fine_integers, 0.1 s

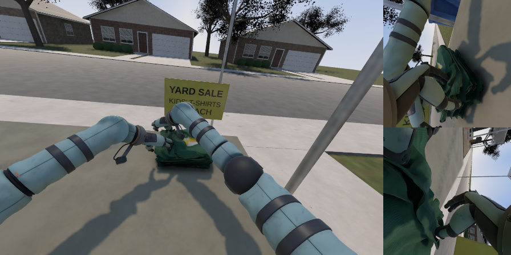R 834 -118 84, 57 -23 -79, 38 92 1, 51, tips 12 7 104, 18 71 106, 3 71 105. L 699 -84 81, 49 -23 -84, 15 97 -18, 51, tips 13 -8 104, 17 -71 106, 3 -71 105. Base. Head -19 13. Camera 254 -31 439, 81 -32 -49, -31 -95 10
83396,-11794,8354,4908,24365,-1510,5063,1239,737,10443,1779,7055,10559,349,7066,10511,69887,-8422,8058,1321,25923,-2838,5065,1276,-752,10439,1735,-7100,10570,337,-7054,10498,0,0,0,-3321,2191

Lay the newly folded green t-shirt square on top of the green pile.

83525,-11515,8449,4980,24355,-1293,5062,1252,757,10445,1784,7048,10562,368,7143,10539,69881,-8078,8070,1423,25896,-2503,5094,1271,-742,10445,1732,-7092,10573,340,-7046,10503,4,1,-1,-3344,2211
